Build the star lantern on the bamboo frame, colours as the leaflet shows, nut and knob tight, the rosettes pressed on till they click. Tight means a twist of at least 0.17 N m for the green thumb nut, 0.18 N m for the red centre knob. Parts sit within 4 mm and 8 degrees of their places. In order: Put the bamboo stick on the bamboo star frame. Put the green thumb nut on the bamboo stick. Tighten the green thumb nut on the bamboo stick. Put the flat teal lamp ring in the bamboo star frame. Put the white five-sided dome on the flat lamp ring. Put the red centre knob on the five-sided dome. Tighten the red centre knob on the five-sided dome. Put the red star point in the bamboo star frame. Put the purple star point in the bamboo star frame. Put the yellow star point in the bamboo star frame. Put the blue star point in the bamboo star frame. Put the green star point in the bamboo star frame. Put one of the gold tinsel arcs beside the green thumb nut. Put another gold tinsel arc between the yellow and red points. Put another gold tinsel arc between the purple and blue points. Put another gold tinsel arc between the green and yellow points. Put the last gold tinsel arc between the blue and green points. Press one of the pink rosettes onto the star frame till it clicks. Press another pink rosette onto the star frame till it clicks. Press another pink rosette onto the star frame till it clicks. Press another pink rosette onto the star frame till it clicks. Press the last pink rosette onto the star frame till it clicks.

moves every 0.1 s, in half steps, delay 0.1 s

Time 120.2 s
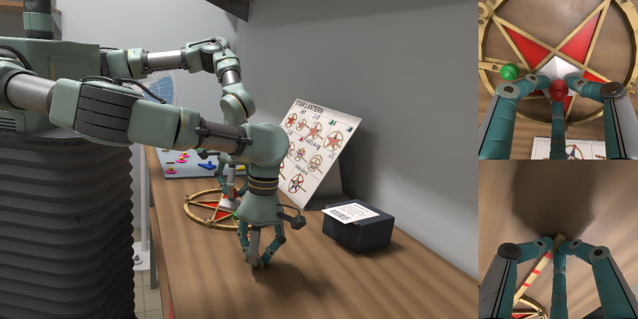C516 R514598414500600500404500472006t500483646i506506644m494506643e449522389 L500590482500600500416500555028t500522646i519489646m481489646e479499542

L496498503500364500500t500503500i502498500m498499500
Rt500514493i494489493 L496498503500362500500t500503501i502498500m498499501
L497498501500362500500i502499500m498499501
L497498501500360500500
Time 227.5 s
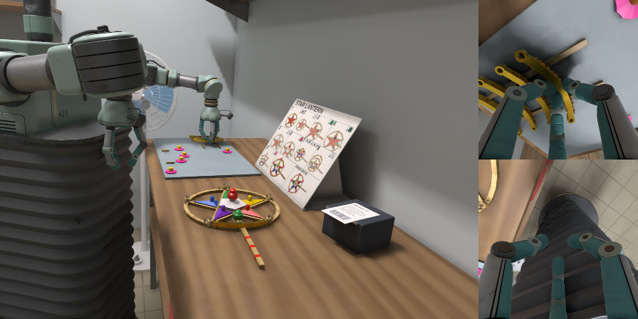C516 R431565459500600500404500471031t500476647i520512646m479512646e449504392 L471591646500600500530500404005t500514646i507494644m494494644e403523628

L522434430499486497500e508498497
L532444400499480497500e521494497
L541462378499476497500e532490494
L544476368499476497500
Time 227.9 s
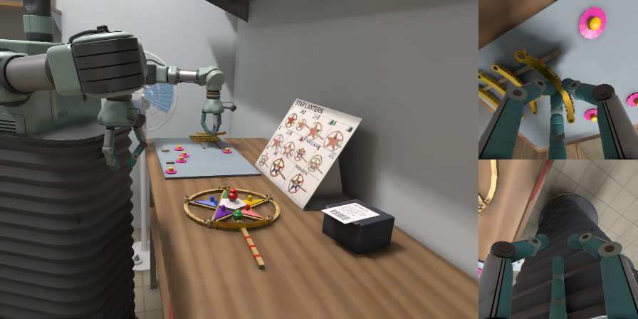C516 R431565459500600500404500471031t500476647i520512646m479512646e449504392 L475582634501600500538500407005t500514646i507494644m494494644e404523628

L546490364499474497500
L546494364499474497500
L544496363499472497500
L544496363497472496500
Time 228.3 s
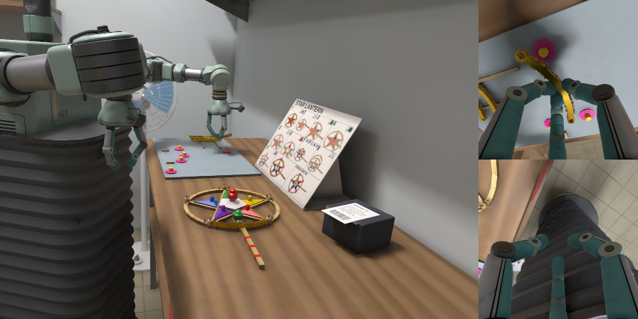C516 R431565459500600500404500471031t500476647i520512646m479512646e449504392 L484580612502600501551499414005t500514646i507494644m494494644e412519627

L544496363497472496500
L546496364497474496500e591462461
L546496364497474496500
L546496364497472496500
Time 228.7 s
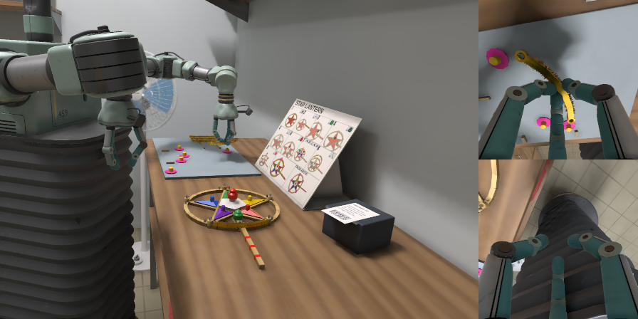C516 R431565459500600500404500471031t500476647i520512646m479512646e449504392 L492580589504600501564498423005t500514646i507494644m494494644e425514622

L544496363497472496500
L544498363497472496500
L546496364497474496500
L546496364496474498500
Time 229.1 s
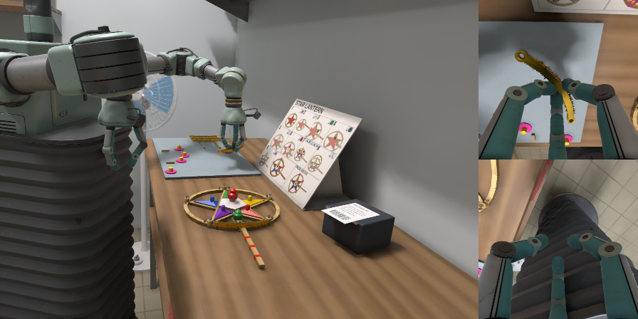C516 R431565459500600500404500471031t500476647i520512646m479512646e449504392 L500580566505600500575496434005t500514646i507494644m494494644e442509613

L546496364496472498500
L544498363497472496500e588492405
L544498363497472496500
L544496363496474496500
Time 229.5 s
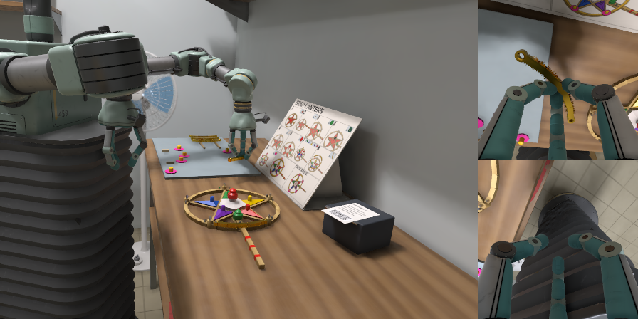C516 R431565459500600500404500471031t500476647i520512646m479512646e449504392 L508580543506600500585494447005t500514646i507494644m494494644e458508598

L545496366496474496500
L545496366497474496500
L545496366497474496500
L546496364497474496500
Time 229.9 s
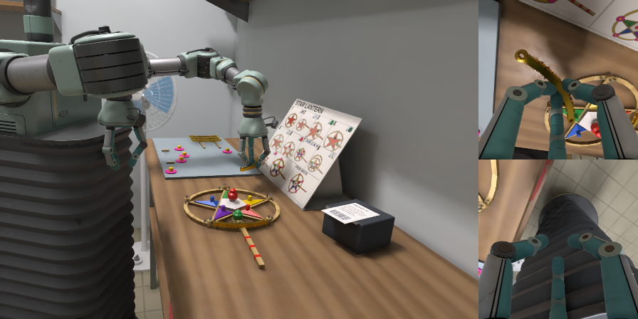C516 R431565459500600500404500471031t500476647i520512646m479512646e450504392 L516580520508600499592492461005t500514646i507494644m494494644e470508580

L546496364497474496500
L544498363497472496500
L543506365497472496500
L542516371496474496500
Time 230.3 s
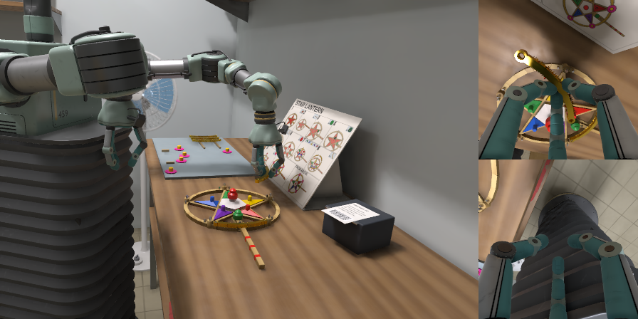C516 R431565459500600500404500471031t500476647i520512646m479512646e450504392 L524580497509600499597491477005t500514646i507494644m494494644e478509558

L534536396497480496500
L525550423497486496500
L513554457
L505546480499496497500
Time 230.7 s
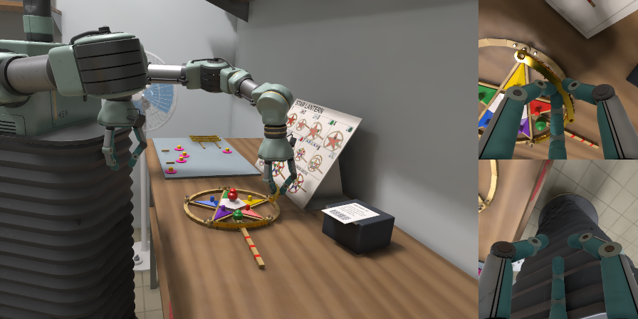C516 R431565459500600500404500471031t500476647i520512646m479512646e450504392 L530587480510599499599490488005t500514646i507494644m494494644e481515537

L500528496
hold
hold
hold
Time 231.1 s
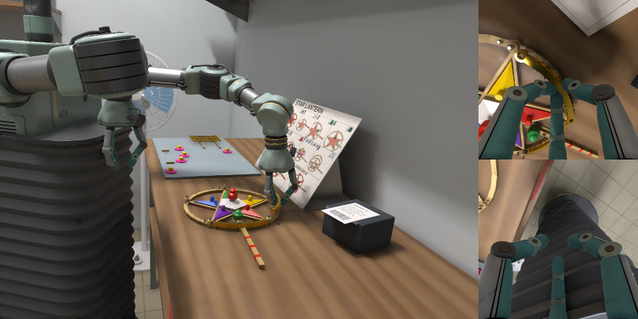C516 R431565459500600500404500471031t500476647i520512646m479512646e450504392 L531592478511599499599489489005t500514646i507494644m494494644e481519533

hold
hold
hold
L496498503
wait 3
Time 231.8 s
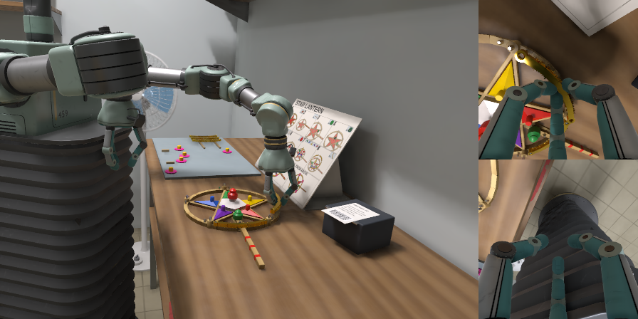C516 R431565459500600500404500471031t500476647i520512646m479512646e450504392 L531592478511599499599489489005t500514646i507494644m494494644e481519533

hold
L497500501
L497504501499500497500
L497508501500500496500
L497510501
L497510501
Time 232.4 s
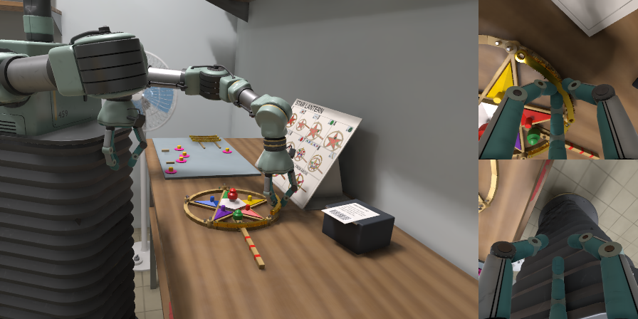C516 R431565459500600500404500471031t500476647i520512646m479512646e450504392 L531593478513599499599487489005t500514646i507494644m494494644e481520534

L497510501
L497508501
L497508501
L497508501
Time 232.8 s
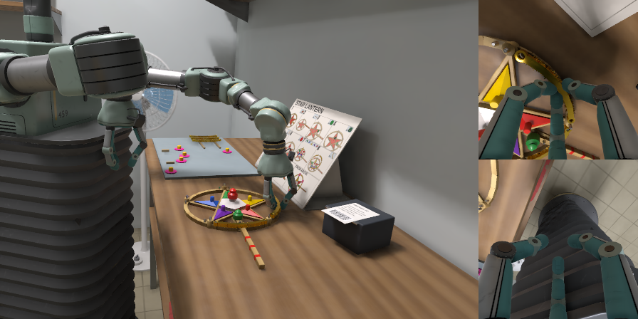C516 R431565459500600500404500471031t500476647i520512646m479512646e450504392 L531595478513599499599487489005t500514646i507494644m494494644e481521534

L497510501
hold
L497496501
hold
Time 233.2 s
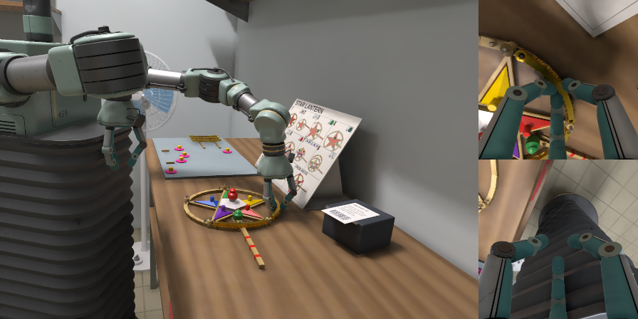C516 R431565459500600500404500471031t500476647i520512646m479512646e450504392 L531596478513599499599487489005t500514647i507494644m494494643e481522534

hold
hold
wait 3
Lt500490495i495505496m506506496
Lt500497497i502501499m498502499
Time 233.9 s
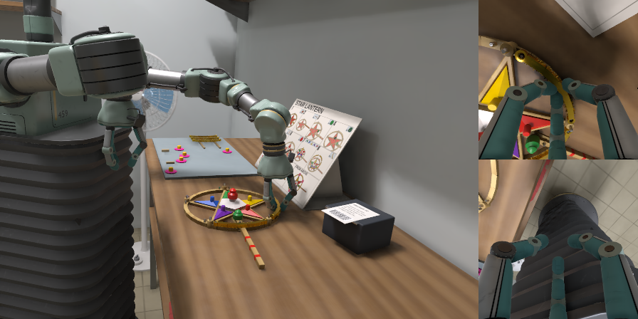C516 R431565459500600500404500471031t500476647i520512646m479512646e450504392 L531596478513599499599487489005t500514647i507494644m494494643e481522534

Lt500506499i510496502m489496502
L496494503t500510500i513495503m486494503
L496482503t500510501i514494504m485494504
L496468503t500505501i509496502m490496502
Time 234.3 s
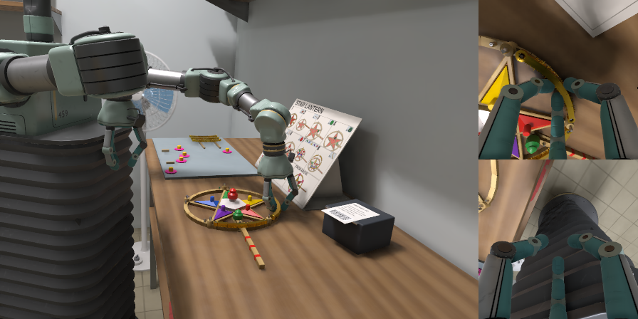C516 R431565459500600500404500471031t500476647i520512646m479512646e450504392 L531596478513599499599487489018t500519646i514491645m487491645e481522534

L495446511500502500500i503499500m497499500
L489432526500504500500
L478426558502510501500m501500500
L466434590502516501500i499500500
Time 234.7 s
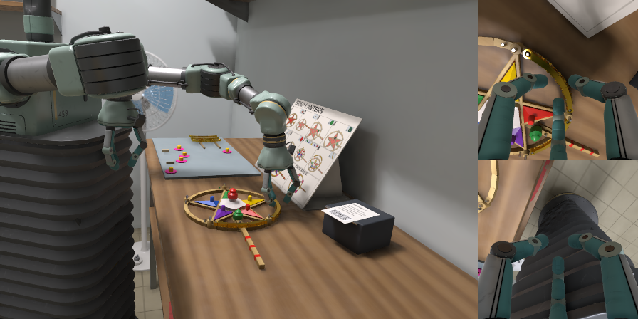C516 R431565459500600500404500471031t500476647i520512646m479512646e450504392 L530589480513599499598487488033t500524647i521488646m478488646e481517536

L458452615504522502500
L451472628503524504500
L450486631503524504500
L451494632503524504500
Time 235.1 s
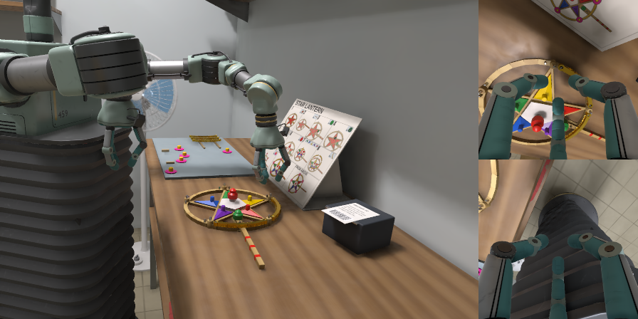C516 R431565459500600500404500471031t500476647i520512646m479512646e450504392 L524580497513599499597487477033t500524647i521488646m479488647e479509556

L451496632504524504500
L451498632504524504500
L450498631504524504500
L450498631503524504500
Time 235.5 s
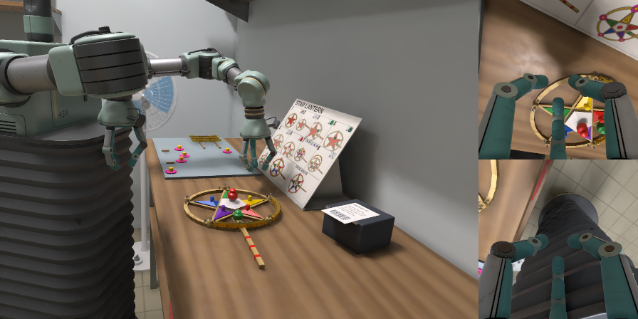C516 R431565459500600500404500471031t500476647i520512646m479512646e450504392 L516580519511599499593490464033t500524647i521488646m479488647e471508577

L451496630503526504500
L451498630503526504500
L451496630503526504500
L451498630503524504500
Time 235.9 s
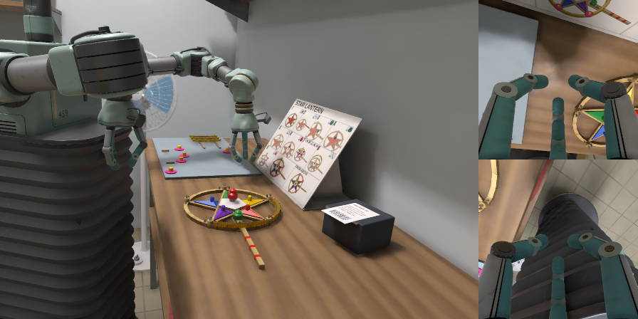C516 R431565459500600500404500471031t500476647i520512646m479512646e450504392 L508580542509600499586492450033t500524647i521488646m479488647e459507596

L452496630503524504500
L452498630503524504500
L452496630504524502500
L450498631504524502500
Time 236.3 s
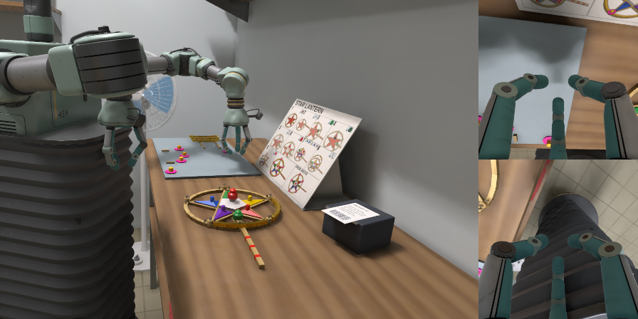C516 R431565459500600500404500471031t500476647i520512646m479512646e449504392 L501580564507600499578494438033t500524647i521488646m479488647e444509611

L451496630504526502500
L450498631503526504500
L451496630503526504500
L451496630503524504500
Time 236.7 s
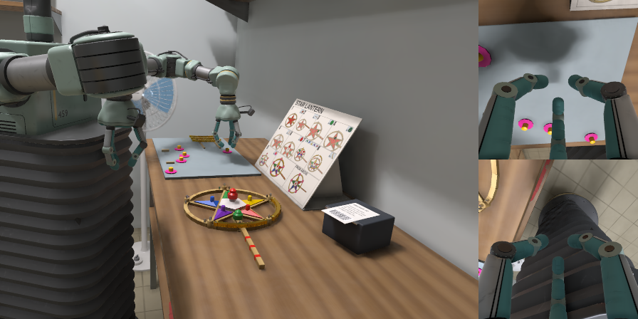C516 R431565459500600500404500471031t500476647i520512646m479512646e449504392 L493580587506600499568495427033t500524647i521488646m479488647e427513621

L451496630503524504500
L451496630503524504500
L451498630503526504500
L451498630503526504500
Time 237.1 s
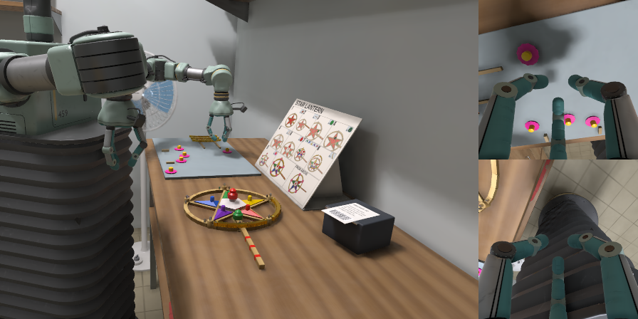C516 R431565459500600500404500471031t500476647i520512646m479512646e449504392 L485580609504600499558497418033t500524647i521488646m479488647e413519626

L452496630503526504500e457522505
L452496630503526504500e469520504
L452498630503526504500
L451502628503524504500
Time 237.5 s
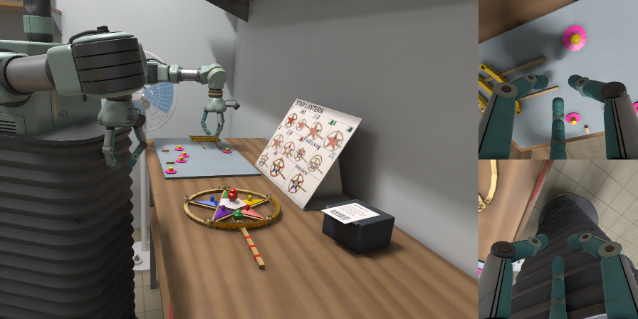C516 R431565459500600500404500471031t500476647i520512646m479512646e449505392 L477580632502600499545498411033t500524647i521488646m479488647e405523628

L457512613504522502500
L463520591502518501500
L474528561502512501500
L484530537502508501500
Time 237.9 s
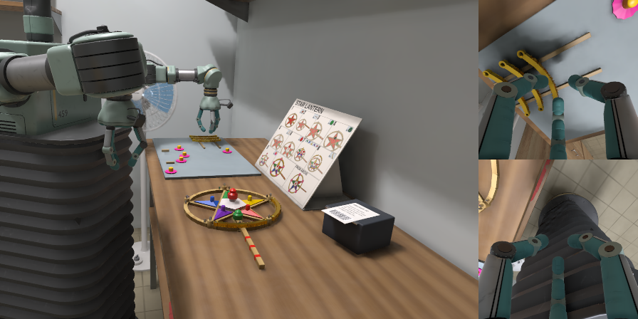C516 R431565459500600500404500471031t500476647i520512646m479512646e449504392 L470582652501600500533499405033t500524647i521488646m479488647e403524629

L493520514
hold
hold
hold
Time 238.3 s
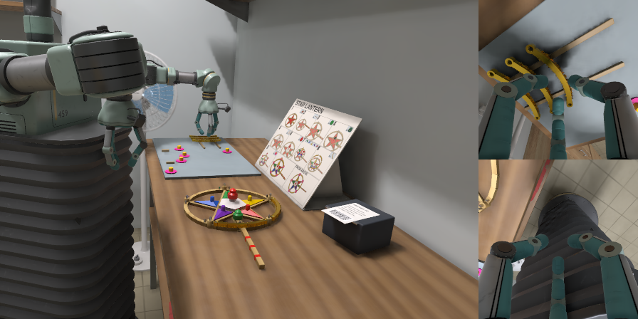C516 R431565459500600500404500471031t500476647i520512646m479512646e449504391 L468586657500600500529500404033t500524647i521488646m479488647e403524628

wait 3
L497496496
L498496495
hold
hold
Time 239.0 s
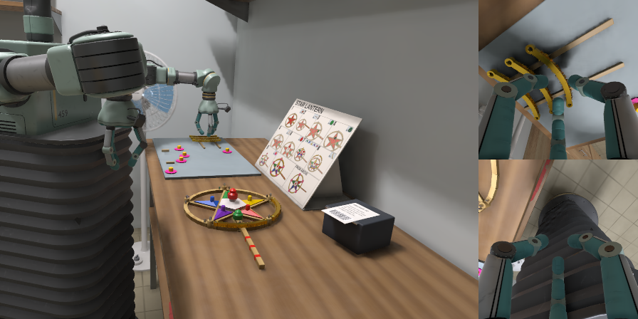C516 R431565459500600500404500471031t500476647i520512646m479512646e449504391 L468586656500600500529500404033t500524647i521488646m479488647e403524628

hold
L496512498t500497500i498501500m503502500
L496528498t500496499i496502499m504503499
L496540498t500498500i498501500m502501500
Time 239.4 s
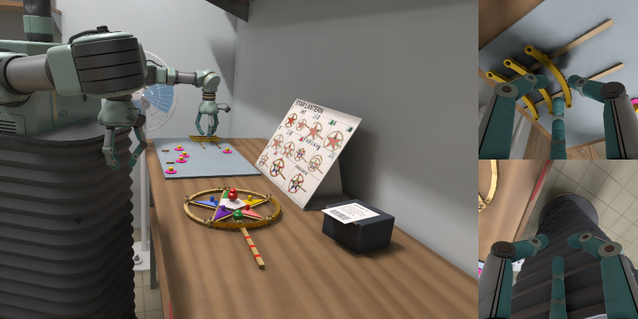C516 R431565459500600500404500471031t500476647i520512646m479512646e449504391 L468588656500600500529500404030t500523647i520488646m480488647e403524628

L496540498t500496499i496502499m504502499
L498526499t500500501i501500500m500500501
Lt500501500i501500500m499500500
Li502499501
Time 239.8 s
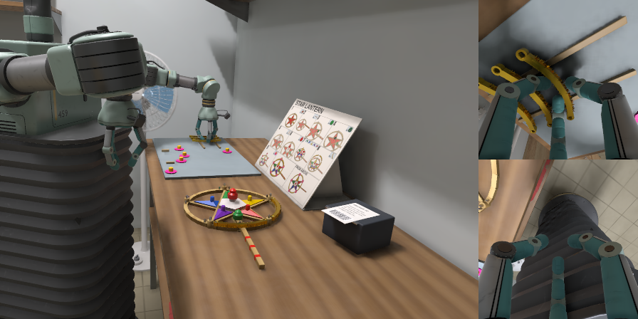C516 R431565459500600500404500471031t500476647i520512646m479512646e449504391 L468594656500600500529500404024t500520647i517490646m483490646e404524628

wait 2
Lt500496500i497502500m503501500
Li496502500m504502500
Lt500496500i496502500
Lt500496500i496502500m504502500
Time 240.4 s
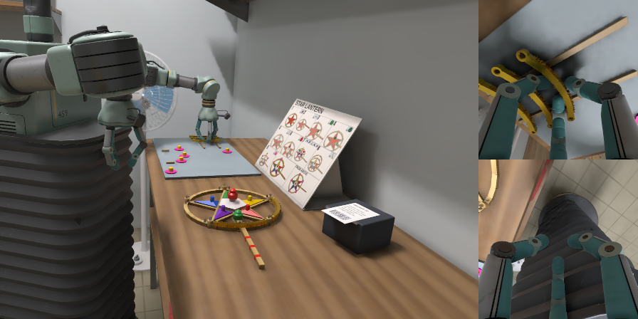C516 R431565459500600500404500471031t500476647i520512646m479512646e449504391 L468594656500600500529500404022t500519646i517490647m483490646e404524628

Lt500496500i496502500m504502500
Lt500496500i496502500m504502500
L496496498t500497499i496503498m503502498
Lt500494496i492505495m508505495
